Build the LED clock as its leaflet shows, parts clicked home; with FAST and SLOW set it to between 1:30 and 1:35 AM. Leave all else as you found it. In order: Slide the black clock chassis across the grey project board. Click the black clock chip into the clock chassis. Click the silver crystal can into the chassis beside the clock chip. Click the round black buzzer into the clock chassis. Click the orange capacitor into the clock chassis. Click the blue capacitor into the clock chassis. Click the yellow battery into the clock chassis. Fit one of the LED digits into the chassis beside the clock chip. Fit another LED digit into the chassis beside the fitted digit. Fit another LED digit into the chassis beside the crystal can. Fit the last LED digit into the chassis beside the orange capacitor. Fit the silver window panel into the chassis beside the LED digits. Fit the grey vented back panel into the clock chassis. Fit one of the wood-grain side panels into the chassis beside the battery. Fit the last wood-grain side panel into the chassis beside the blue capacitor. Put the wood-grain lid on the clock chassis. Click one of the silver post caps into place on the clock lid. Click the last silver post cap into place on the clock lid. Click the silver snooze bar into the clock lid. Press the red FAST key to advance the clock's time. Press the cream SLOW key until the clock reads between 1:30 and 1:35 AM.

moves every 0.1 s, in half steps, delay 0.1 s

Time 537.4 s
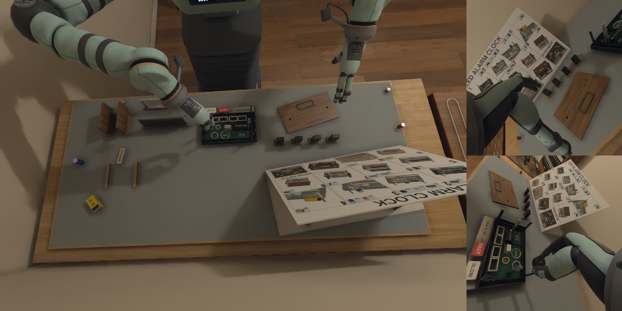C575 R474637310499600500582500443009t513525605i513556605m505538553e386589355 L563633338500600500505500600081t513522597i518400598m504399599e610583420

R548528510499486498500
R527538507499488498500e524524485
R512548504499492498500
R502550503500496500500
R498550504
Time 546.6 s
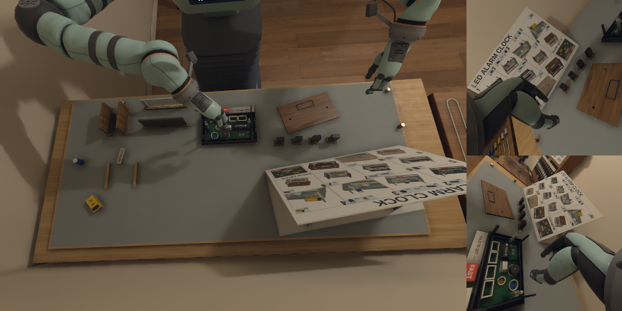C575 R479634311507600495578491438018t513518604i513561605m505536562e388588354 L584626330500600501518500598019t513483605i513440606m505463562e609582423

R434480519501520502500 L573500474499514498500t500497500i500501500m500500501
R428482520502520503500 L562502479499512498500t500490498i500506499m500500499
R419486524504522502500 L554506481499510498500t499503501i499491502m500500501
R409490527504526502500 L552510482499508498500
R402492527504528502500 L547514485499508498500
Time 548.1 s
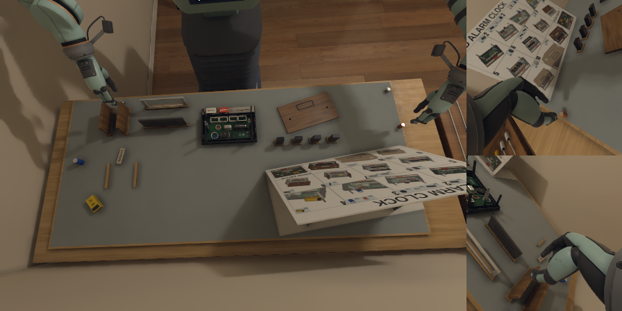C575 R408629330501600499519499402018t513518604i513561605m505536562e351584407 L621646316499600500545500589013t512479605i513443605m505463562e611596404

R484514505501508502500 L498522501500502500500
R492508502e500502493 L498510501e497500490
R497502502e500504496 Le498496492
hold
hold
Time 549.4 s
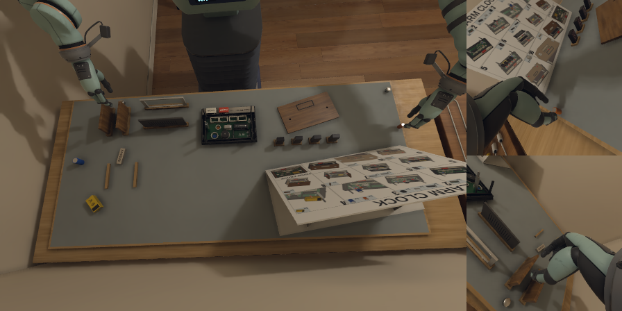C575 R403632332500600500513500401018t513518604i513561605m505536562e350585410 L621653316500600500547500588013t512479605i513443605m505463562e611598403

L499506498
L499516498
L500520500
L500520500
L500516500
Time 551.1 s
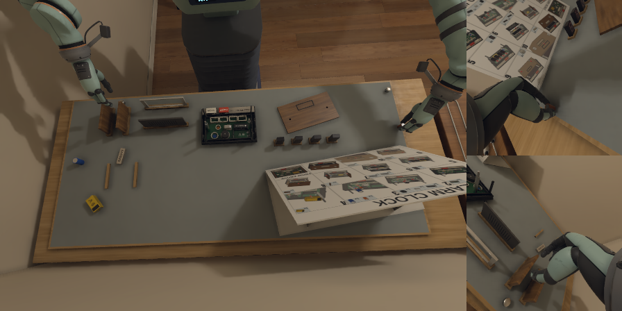C575 R403632332500600500513500401018t513518604i513561605m505536562e350585410 L621659315500600500547500588002t513471605i513449606m505463562e611600402

Lt501492497i501508497m500500498
Lt501488496i502510496m500500497
hold
Lm500500497
hold
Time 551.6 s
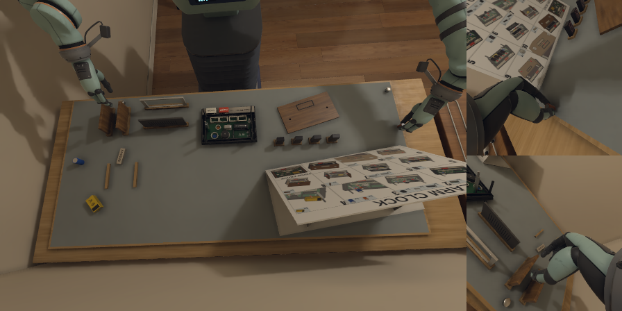C575 R403632332500600500513500401018t513518604i513561605m505536562e350585410 L621659315500600500547500588000t513470604i514450605m505463560e611600402

Lm500500497
hold
hold
L498486501m500500498
L498474501
L492460502500502500500
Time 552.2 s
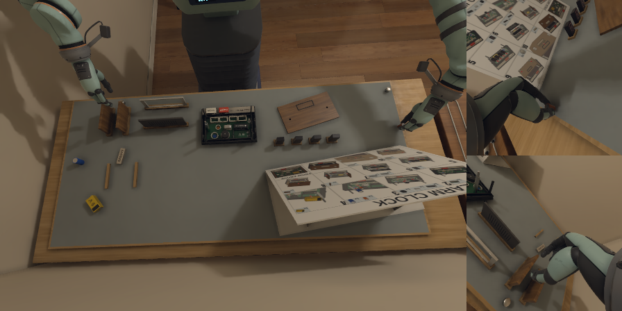C575 R403632332500600500513500401018t513518604i513561605m505536562e350585410 L621658315500600500547500588000t513470604i514450605m506463556e611600402

L488450503m500500498
L479448504500502500500
L469450503500504500500
L460454503
L452458501500502500500
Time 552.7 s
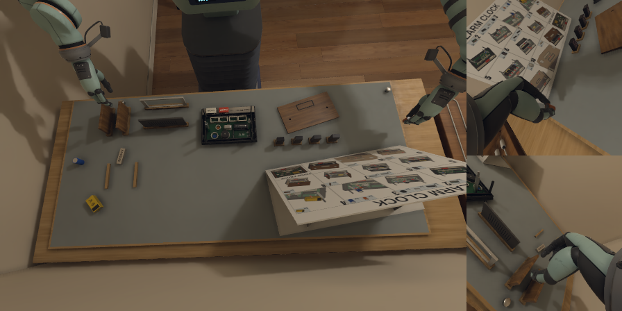C575 R403632332500600500513500401018t513518604i513561605m505536562e350585410 L617647315500600500549500587001t513470604i514450605m506463553e610596404

L441464503500504500500
L432466504500504500500
L420470504501504502500
L413476504501504502500
L406482503500506500500
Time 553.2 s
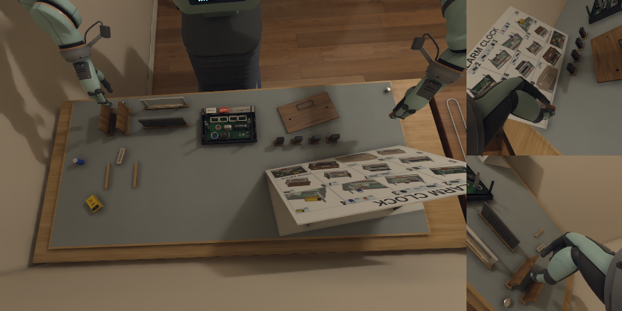C575 R403632332500600500513500401018t513518604i513561605m505536562e350585410 L600637316501600500551499586000t513470604i514450605m506463553e610591407

L402484504498506501500
L399488503499506503500t502490497m500499499
L395492505501506502500
L393494504e490502464
L394494503498504501500e488500461
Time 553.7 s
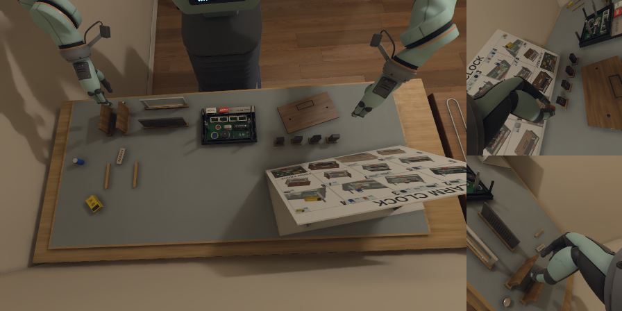C575 R403632332500600500513500401018t513518604i513561605m505536562e350585410 L572635316501600500556499583001t513470604i514450605m506462552e609591404

L394496503498506501500
L395498505501506502500
L395498505501506502500
L394498503500506500500
L394498503500506500500
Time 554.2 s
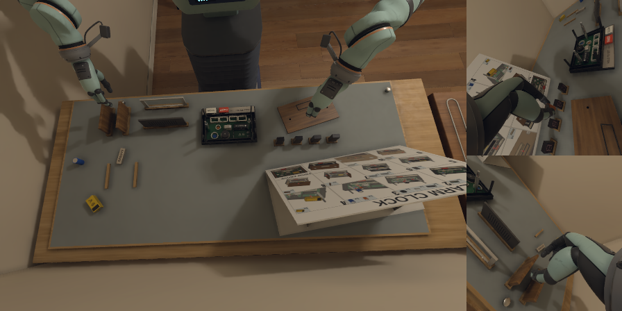C575 R403633332500600500513500401018t513518604i513561605m505536562e350585410 L542634317501600500559499580001t513470604i514450605m506462552e605593391

L394498506
L395498505498504501500
L395500505498506501500
L397504504499506503500
L402508504499506503500e434502442
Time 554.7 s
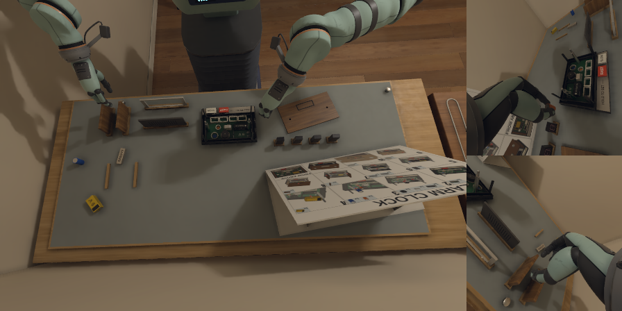C575 R403633332500600500513500401018t513518604i513561605m505536562e350585410 L510635317501600500563499577001t513470604i514450605m506462552e588595368

L409512504
L416516504498504501500
L428524504498504501500
L441530503498504501500
L454534502
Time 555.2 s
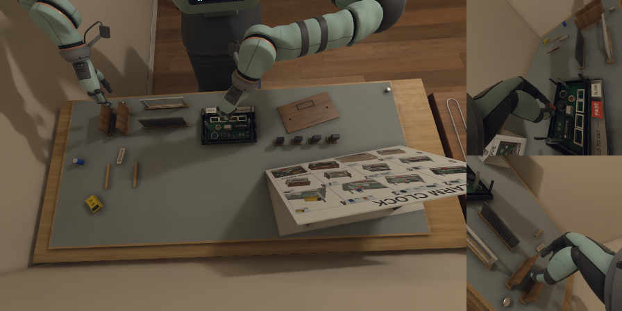C575 R403633332500600500513500401018t513518604i513561605m505536562e350584410 L487640318501600500566499575001t513470604i514450605m506462552e574596358

L466536502500502500500
L478540502500504500500
L486544504
L495536503
L501522502
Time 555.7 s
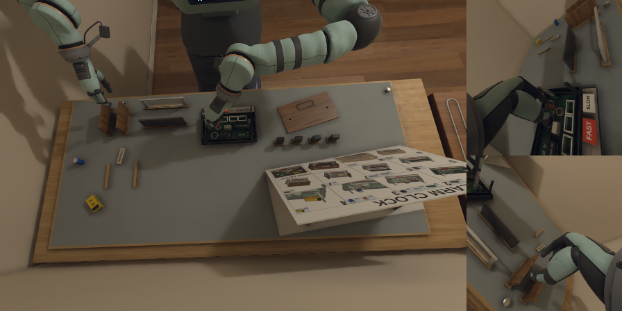C575 R403633332500600500513500401018t513518604i513561605m505536562e350584410 L478652318501600501568499573001t513470604i514450605m506462552e566604353

L502510503
hold
hold
hold
hold
hold
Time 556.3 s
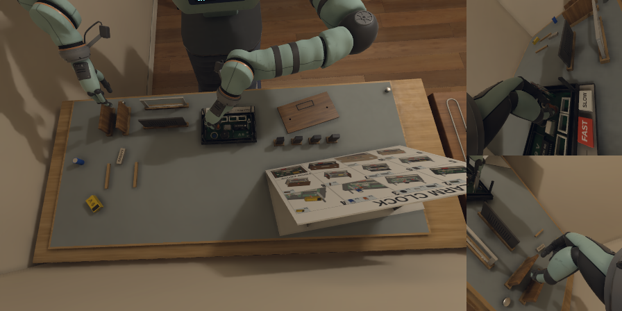C575 R403633332500600500513500401018t513518604i513561605m505536562e350584410 L478655318501600501568499573001t513470604i514450605m506462552e566606353

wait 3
L501500502498500501500
L501500502496500500500
L502500503t502493497i500506498
L502502503
L501504502t502492497
L501504502t501492498i501507498
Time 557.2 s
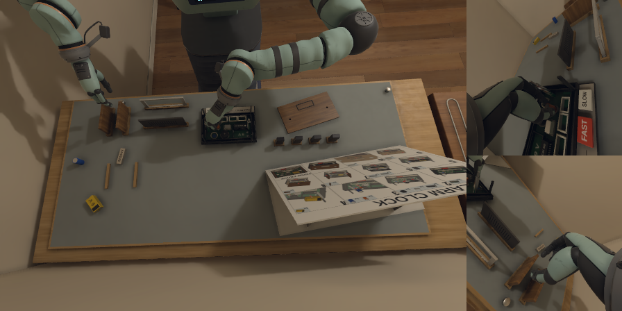C575 R403633332500600500513500401018t513518604i513561605m505536562e350584410 L478655318500600499568501573001t514470604i513450605m506462552e566606353

L501502502t500496499i500504499m500500501
L501502502m500501502
Lt500495499m500501503
Lt500494498i501506498m500500502
Lt500493498i501507498
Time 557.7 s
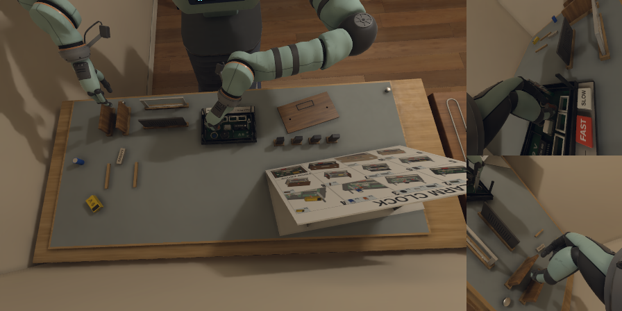C575 R403633332500600500513500401018t513518604i513561605m505536562e350584410 L478657318500600499568501573001t514470604i513450605m506463554e567607354

Lt500492498i501508498m500499499
Lt500491497i501509497
Lt500490497i501510497m500500498
hold
hold
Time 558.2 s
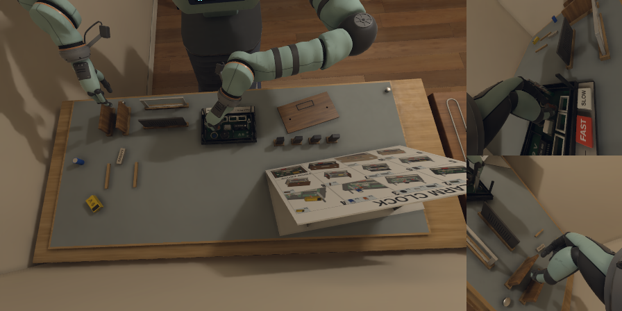C575 R403633332500600500513500401018t513518604i513561605m505536562e350584410 L478657318500600499568501573001t514470604i513450605m506462554e566607353

Lt501482493i503517493m500500501
Lt503473486i506526486
L501502502t503471484i506528484
L501506502t503471485i506528484m500500499
L501508502
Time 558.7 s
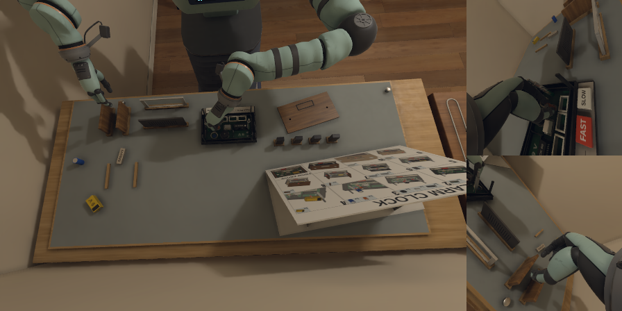C575 R403632332500600500513500401018t513518604i513561605m505536562e350584410 L478657318500600499568501573000t514469604i513451605m506462554e567607354

L501512502
L501514502
L501514502
hold
hold
L500504500
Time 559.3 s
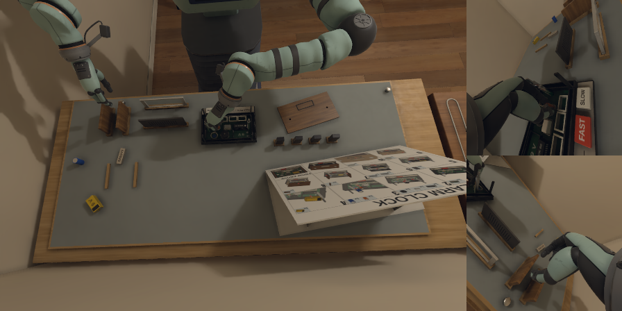C575 R403632332500600500513500401018t513518604i513561605m505536562e350584410 L478657318499600498568502573000t514469604i513451605m506462553e567608354

L500496500t502477490i504522489
L501496502t500492497i501508497
Lt500501500i500499500
hold
Lt500501500i500498500
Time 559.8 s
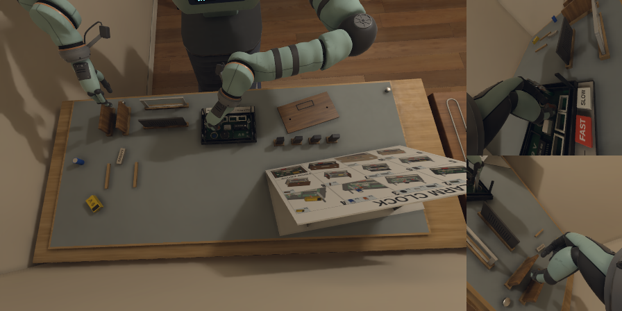C575 R403633332500600500513500401018t513518604i513561605m505536562e350584410 L478657318500600499568501573002t514471604i513450605m506462553e567608353

Lt500501500i500498500
Lt500503500i500497500
Li500497500
hold
Li499498500
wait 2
L501494502
L501482502
L499470503
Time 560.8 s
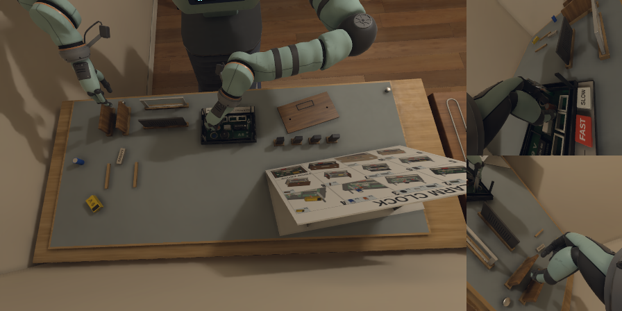C575 R403633332500600500513500401018t513518604i513561605m505536562e350584410 L478657318500600499568501573008t514474604i513445605m506462553e567607353

L499470503i500501500m500501502
L501478502t499501500m500500504
L503486501t499502500m500502505
Lm499500506
Lm499500504
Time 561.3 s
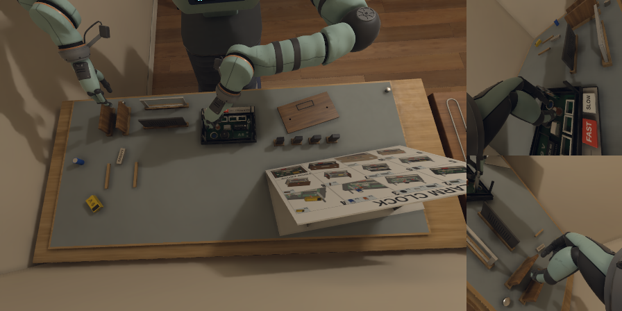C575 R403633332500600500513500401018t513518604i513561605m505536562e350584410 L478651318500600499568501573008t513475604i513446605m506463556e566604353

Lm500499504
Lm500500502
Lm500500502
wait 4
L504498502
hold
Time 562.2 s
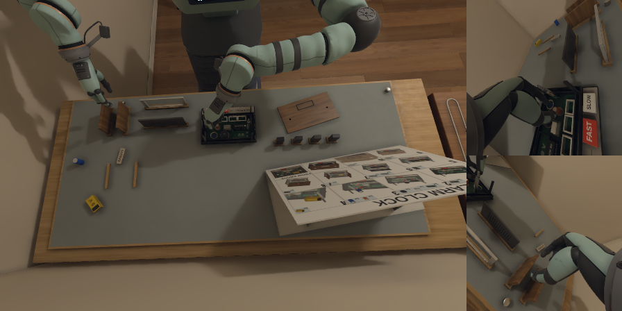C575 R403633332500600500513500401018t513518604i513561605m505536562e350584410 L478651318500600499568501573009t513476604i513446605m505464562e566604353

hold
hold
R501484502 L504480502
R499472498 L505462504500496500500
R492472491 L510452505498492501500
R481478481 L518448506500490500500
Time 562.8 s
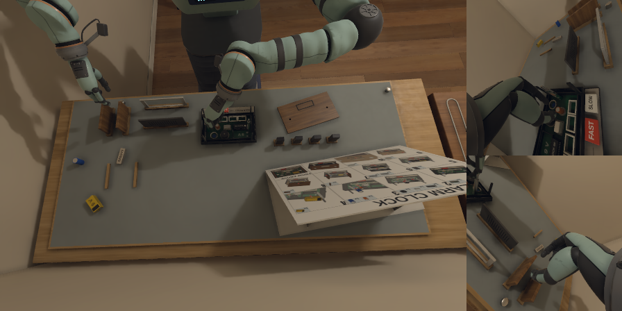C575 R403630331500600500513500401018t513518604i513561605m505536562e350584411 L479648318500600499567501574009t513476604i513446605m505464562e567601354

R470484467500498500500 L526450508500490500500
R458490453 L531456509500490500500
R447494441498498501500 L538462509501488502500
R442494435498496501500 L545468512500488500500
R445496440 L551472514502490499500
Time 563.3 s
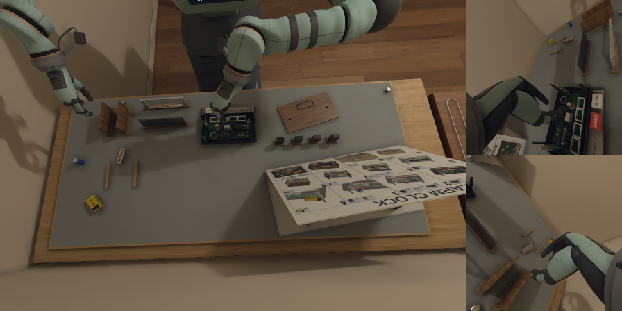C575 R393627320500600500515500401018t513518604i513561605m505536562e351584407 L486636320500600498559501580009t513476604i513446605m505464562e573593358

R452498447498498501500 L553476514502488499500
R459500455 L564478517500486500500
R464502461498498501500 L575480520500484500500
R469506465 L583484522502482499500
R471510468 L589488523502482499500
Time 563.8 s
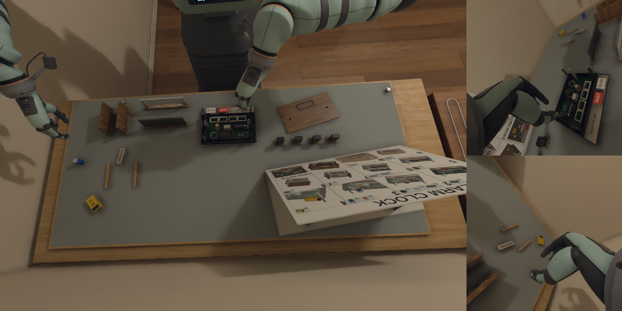C575 R379627305500600501517501402018t513518604i513561605m505536562e352585398 L503630323500600498548502587009t513476604i513446605m505464562e586588368

R472514470498498501500 L596492523502480499500
R473516472 L600496526503480501500
R478520476e509506473 L603498526502480499500
R481522481498500501500e509504476 L603498526502478499500
R485526483498498501500e507508477 L604496525502478499500
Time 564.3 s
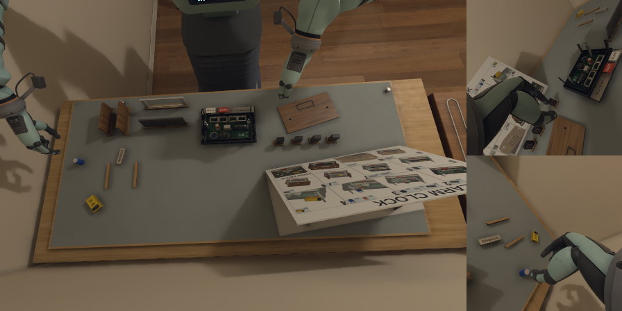C575 R371633296500600501519500402018t513518604i513561605m505536562e354587392 L529628330500600499531501595009t513476604i513446605m505464562e602586389

R486530485 L602498525502478499500
R489536490 L596500523500480500500
R491538494 L588502521500482500500
R495538496498498501500 L571508520502484499500
R496536498 L553512514502488499500
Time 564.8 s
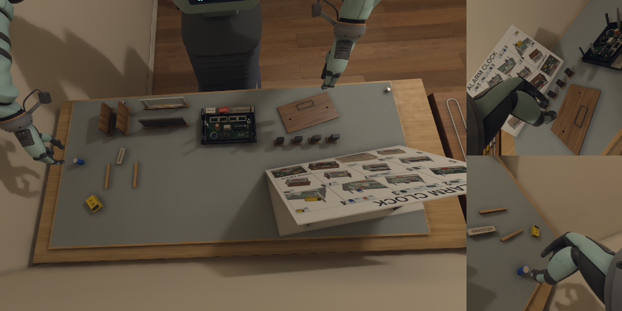C575 R368642292500600500520500402018t513518604i513561605m505536562e355589387 L556629336499600499512501599009t513476604i513446605m505464562e610584415

R497528499 L533514508500492500500
R501518502 L515516505500494500500
R502510503 L505508504
hold
R501496502
